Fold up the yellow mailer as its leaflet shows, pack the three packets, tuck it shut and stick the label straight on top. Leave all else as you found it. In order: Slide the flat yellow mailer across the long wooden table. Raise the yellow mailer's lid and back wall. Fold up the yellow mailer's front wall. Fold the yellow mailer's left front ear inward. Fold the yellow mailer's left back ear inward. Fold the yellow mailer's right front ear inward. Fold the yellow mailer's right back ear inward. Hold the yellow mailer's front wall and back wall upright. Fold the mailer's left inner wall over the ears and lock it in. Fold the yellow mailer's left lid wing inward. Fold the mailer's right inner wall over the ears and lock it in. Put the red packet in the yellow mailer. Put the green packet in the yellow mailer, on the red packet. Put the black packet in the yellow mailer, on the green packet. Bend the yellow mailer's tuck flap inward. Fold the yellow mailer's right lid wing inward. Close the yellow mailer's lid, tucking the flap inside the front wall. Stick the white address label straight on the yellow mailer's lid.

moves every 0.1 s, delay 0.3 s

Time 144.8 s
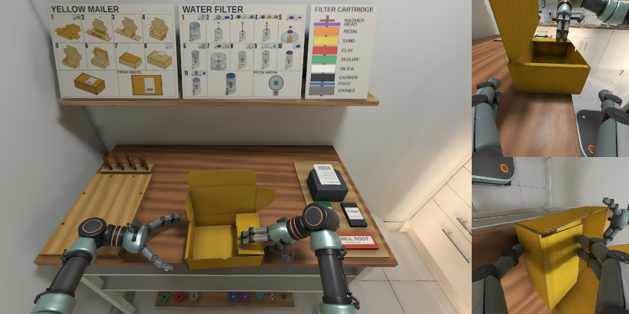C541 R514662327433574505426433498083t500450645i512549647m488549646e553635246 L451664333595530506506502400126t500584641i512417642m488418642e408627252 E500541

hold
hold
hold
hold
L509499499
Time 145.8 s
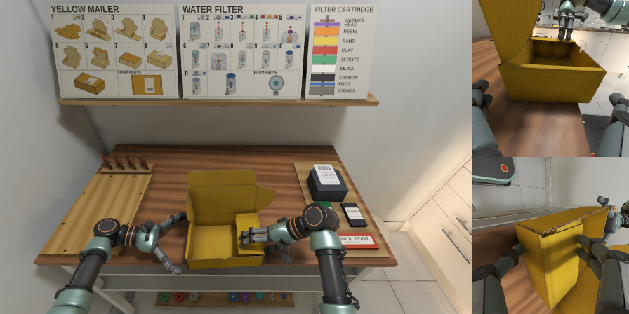C541 R514662327433574505426433498083t500450645i512550647m488549646e553635246 L459667334596528505505500400126t500595632i512406634m488406634e414629256 E500541

hold
Lt500496503i500504502m500504502
Ri500498500 Lt500497502i500502502m500503502
Lt500489506i500509505m500510505
Lt500499501i500502501m500502501
Lt500491505i500509504m500508504
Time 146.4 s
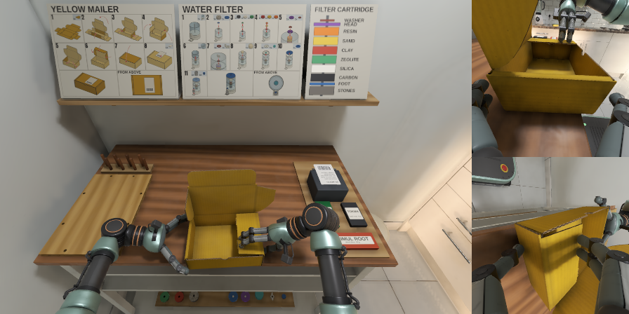C541 R514662327433574505426433498083t500450645i512549646m488549646e553635246 L463667334596528505505500400126t500594632i512407634m488407634e417630255 E500541

Lt500503499i500498499m500497499
Lt500499501i500503502m500500501
Lt500491505i500509505m500507504
Lt500478510i500520509m500518508
Lt500504498i500496499m500500501
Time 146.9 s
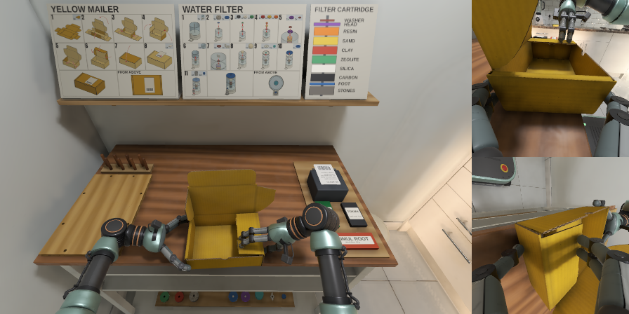C541 R514662327433574505426433498083t500450645i512549646m488549646e553635246 L463667334596528505505500400126t500586637i512414638m488415638e417630255 E500541

Ri500498501 Lt500499501i500501501m500499500
Lt500491504i500508503m500505502
Lt500482507i500515506m500513505
Lt500475509i500520507m500519507
Lt500475508i500520507m500519506
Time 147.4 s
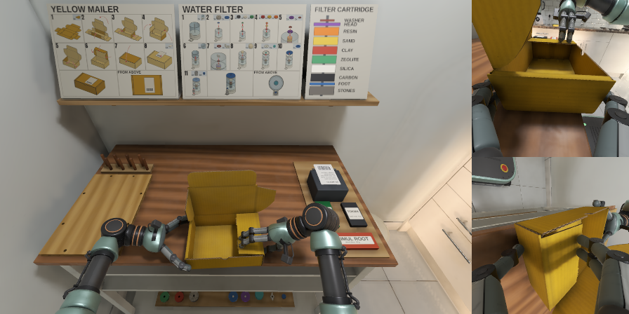C541 R514662327433574505426433498083t500449645i512549647m488549646e553635246 L463667334596528505505500400126t500585639i512415640m488416640e417630255 E500541

Ri500499500 Lt500474509i500522508m500521507
Lt500474509
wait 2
R507501501501500493500i500500499m500496500 L509499499501500499500
R513503502501500487500t500507500i500496500m500495500 L517499500
R519505504502500484500 L523499500500501500500
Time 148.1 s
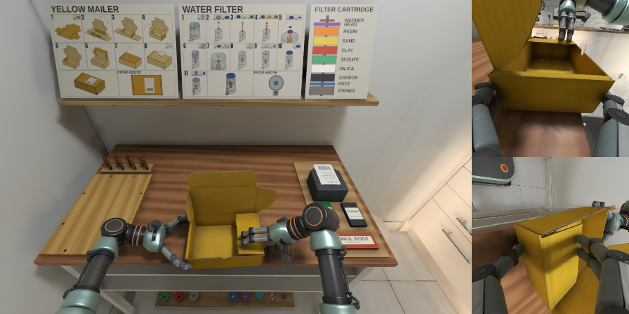C541 R514662327433574505426433498083t500449645i512549647m488549646e553635246 L463667334596528505505500400126t500583640i512418641m488419641e417630255 E500541

R523506506501501484500t500507500i500496500m500496500 L526499501500502501500
R527507508501501485500i500496500m500496500 L530499501
R529507509500501486500i500495500 L531499500501502500500
R530508508500501487500t500505500i500493500m500495500 L530499500500502500500
R529507507499502489500t500505500m500495500 L529499500500503500500
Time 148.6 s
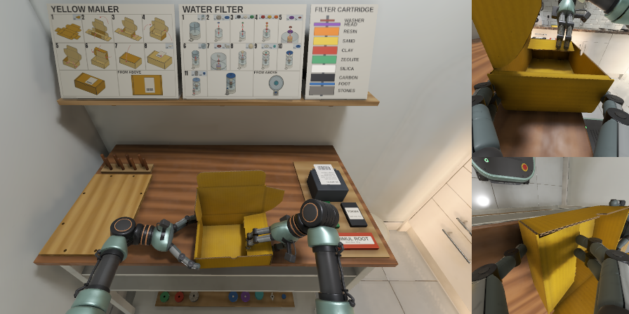C541 R522664329448585507414448498074t500455645i512547647m488545646e551634248 L471667335596528503503500400126t500583640i512418641m488419641e423631256 E500541

R527506504499502491500t500505500m500494500 L524499500
R522505503500502492500t500505500i500494500m500494500 L519499499501502500500t500477508i500519507m500520507
R514504502500501493500t500505500i500494500m500494500 L511499499t500482506i500515506m500516506
R506504502500500493500t500505500i500494500m500494500 Lt500485506i500513506m500513506
R502503502500500494500t500505500i500494500m500494500 L500499499t500488505i500511505m500512505
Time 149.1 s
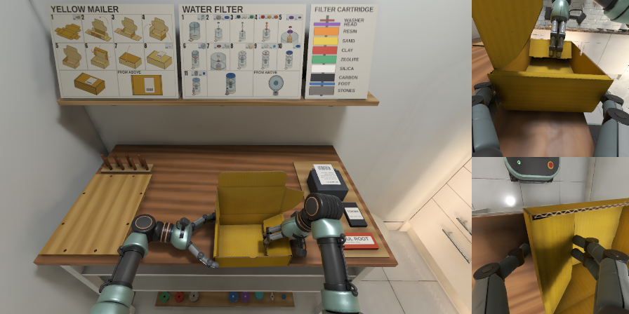C541 R536668333467594507406466500063t500461645i512541646m488540646e555634252 L485667335596527501501500400126t500583640i512418641m488419641e432632258 E500541

R502502501500500494500t500504499i500494499m500494499 Lt500489505i500511505m500511505
R503502500500500495500t500504499i500494499m500493499 Lt500491504i500510504m500510504
R503501500500500495500t500504499i500494499 Lt500491504i500509504m500509504
R504501500m500494500 Lt500485506i500513506m500514506
R504500500t500503500i500495500 Lt500481507i500516506m500517506
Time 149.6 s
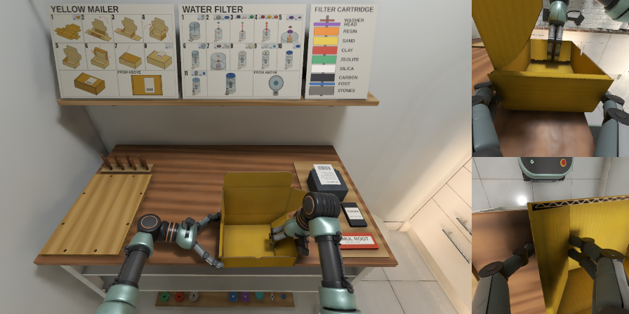C541 R540670334477597507403477501050t500468645i512535646m488535646e553634253 L488667336596527500500500400126t500583640i512417641m488419641e435632258 E500541

Rt500503500i500495500m500495500 Lt500480508i500518507m500518507
R502499499t500504500i500495500m500494500 Lt500478508i500519507m500520507
Rt500505499i500494499m500493499 Lm500519507
Rt500505499i500493499m500492499 Lt500479508i500518507m500518507
Rt500506499i500492499m500492499 Lt500480508i500517507
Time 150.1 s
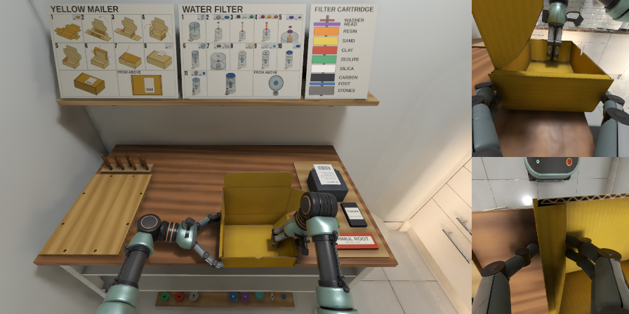C541 R542671334481598506402481500040t500473644i512530646m488530646e552633253 L488667336596527500500500400126t500583640i512418641m488419642e434632258 E500541

Rt500507499i500493499m500492499 Lt500481507i500516506m500517506
Rt500508498i500493499m500492498 Lt500483507i500514506m500515506
R500499499501500502500t500509498i500493499m500492498 Lt500487506i500511505m500511505
R501499499501500504500t500510497i500493499m500492498 Lt500488505i500510504m500511504
R502499499500500506500t500511497i500493498m500492498 Lt500489505i500510504m500510504
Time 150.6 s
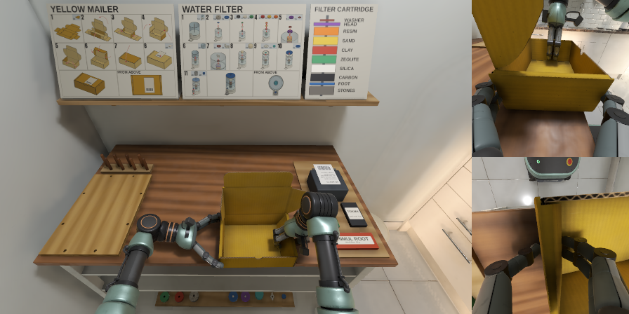C541 R542671334481598507402481501029t500478644i512524646m488524646e552633253 L488667335596528500500500400126t500584640i512419641m488420642e434632258 E500541

R503498499500500507500t500511497i500492498m500491498 Lt500490505i500509504m500509504
R503498500500500508500t500512496i500491497m500490497 Lt500489505m500510504
R502499499500500508500t500512496i500490497m500488497 Lt500487506i500510505m500511505
R502499500500500507500t500513496i500488497m500487496 Lt500488505m500511504
R502499499500500507500t500513495i500488496m500486495 Lm500510504
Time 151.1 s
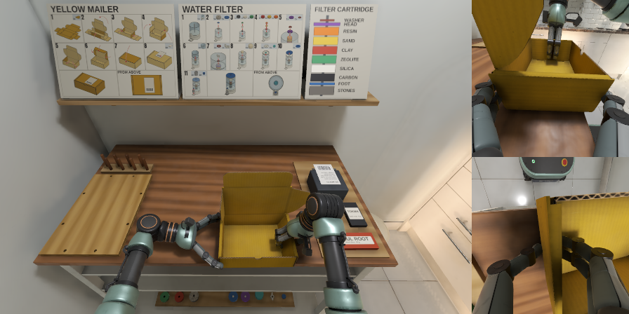C541 R543671334475597507403475501023t500481644i512521646m488521646e557634253 L488667335596527500500500400126t500584640i512418641m488419642e434632258 E500541

R501498499500500508500t500514495i500487496m500485495 Lt500490505i500510504
R501498499501500508500i500486495m500484495 Li500509504m500509504
R501498499501500504500
R499500499500500498500t500514494i500487495m500485494
R498501499500500493500t500516494i500486495m500484494 Lt500491504i500508503m500508503
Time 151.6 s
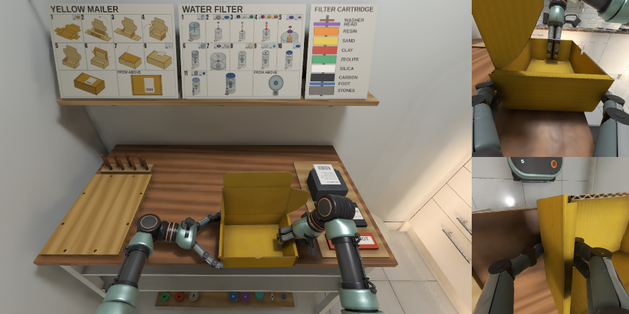C541 R543671334463593507407463501020t500483643i512520646m488521647e566634253 L488667335596527500500501400126t500584640i512418641m488419642e434632258 E500541

R497501500500500491500t500517493i500486495m500484494 Lt500492504i500507503m500507503
R498501499500500491500 Lt500493503i500506503
R499502499500500492500t500520491i500486495m500484494 Lt500490504i500508503m500508503
R499504499500500492500 Lt500489505i500509504m500509504
R499506499500500492500t500521490i500485495m500483494 Lt500488506i500511505m500511505
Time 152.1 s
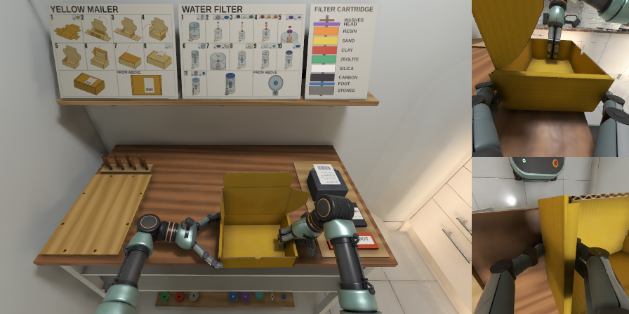C541 R544672334467594507406467500014t500485643i512516645m488516646e563634252 L488667335596527500500500400126t500585640i512418641m488419642e434632258 E500541

R499506499500500493500t500522489i500485494m500483493 Lt500483507i500514506m500515506
Li500515506m500516506
Rt500524488i500484494m500482493 Lt500485506i500513506m500514506
Lt500487505i500512505m500513505
Rt500525487 Lt500488505i500511505m500512505
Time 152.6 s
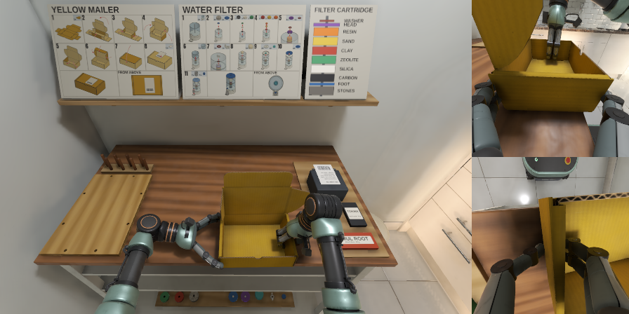C541 R543672335480598508402480500013t500485644i512515645m488515645e555634254 L488667336596527500500500400126t500584640i512418641m488419642e434632259 E500541

Lt500489505
hold
hold
Lt500488505
hold
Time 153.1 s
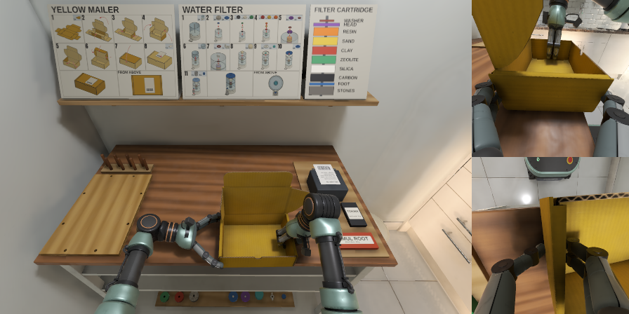C541 R543672335481598508402481500010t500486643i512513644m488513644e554634253 L488667336596527500500500400126t500584640i512418641m488419642e434632259 E500541

Lt500489505i500510504m500511504
hold
Ri500490497m500488496 Lt500487506i500511505m500512505
Rt500522488i500489496m500486495 Lt500485506i500512505m500513505
Lt500484507i500513506m500514506
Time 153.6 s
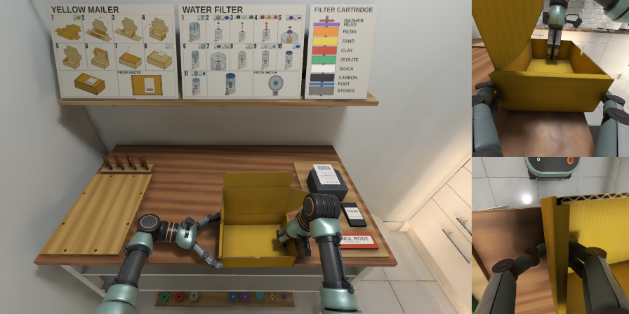C541 R544672335481598508402481500005t500488643i512510643m488510643e554634253 L488667336596527500500500400126t500584640i512418641m488419642e434632258 E500541

Lt500486506i500511505m500512505
R498501498499500502500 Lt500495502i500505502m500505502
R499499498499500505500 Lt500501500i500500499m500499500
R500497499500500507500 Lt500501500
R501495499500500508500
R501495498500500509500i500486495m500484493 Lm500501500
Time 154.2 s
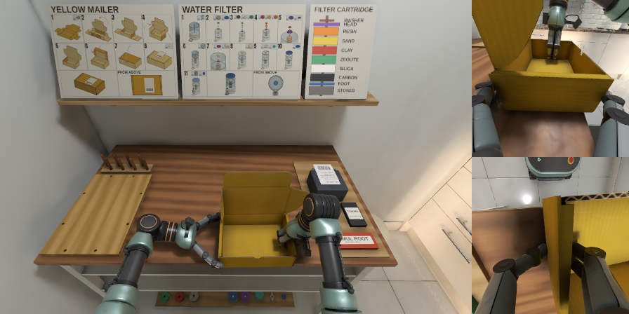C541 R544673335481598508402481500004t500490642i512510643m488510644e555634253 L488666336596527500500500400126t500584640i512418641m488419642e434632258 E500541

R501497498500500509500 Li500501501m500502500
R501498499500500509500
R502498499500501509500 Lt500497501
R502498500500501509500t500519489i500485492m500482491 Li500502502m500502501
R502498499500500509500 Lt500497501
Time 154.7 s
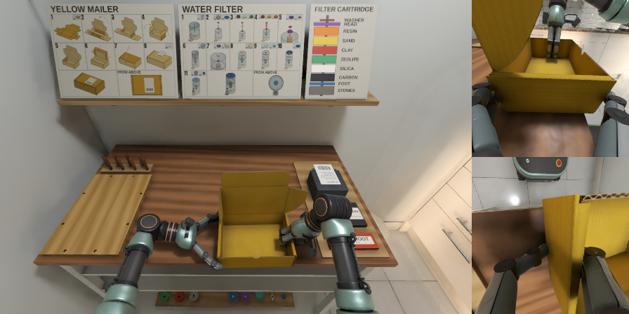C541 R544671334468594507405468500004t500491642i512511645m488512645e563634253 L488666335596527500500500400126t500587638i512416640m488417641e434632258 E500541

R501497499501500509500 Lt500499500i500499500m500497499
R501497499500500509500 Lt500497502i500501501m500499500
R501497499500500508500 Lt500494504i500504502m500503502
Lt500492504i500507503m500506503
Lt500496502i500505501m500504501
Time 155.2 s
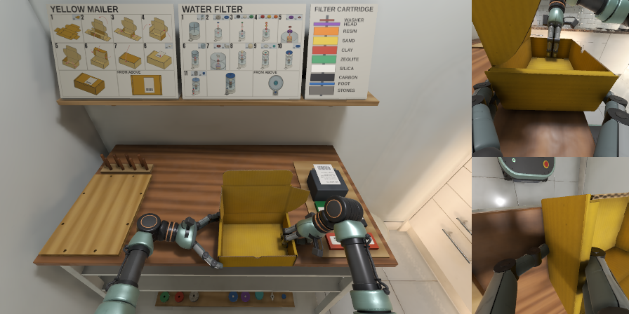C541 R544671334455589507411455501004t500491642i512511645m488512646e571633252 L488666335596527500499501400126t500586638i512415640m488417641e434632258 E500541

Lt500496502i500504502m500503502
Lt500498502i500502502m500502501
Lt500496502i500503502
Lt500498501i500502501m500501500
R499499499500500499500 Lt500498501
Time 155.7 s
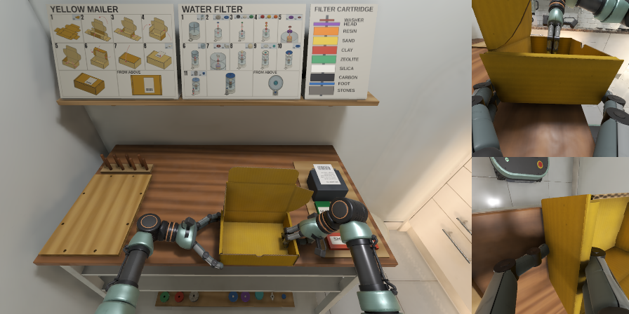C541 R545670334450586507414450501004t500491642i512511645m488512646e574633252 L488666335596527500499501400126t500584639i512417640m488418641e434632258 E500541

R498500499500500495500 Lt500499500i500501500m500500501
R498501499500500492500 Lt500499500m500500501
R498501499500500491500 Lt500499501
R498501499500500490500t500518491i500484493m500481491 Lt500500501m500501500
R498501499500500490500
R498502499500500490500 Li500501501
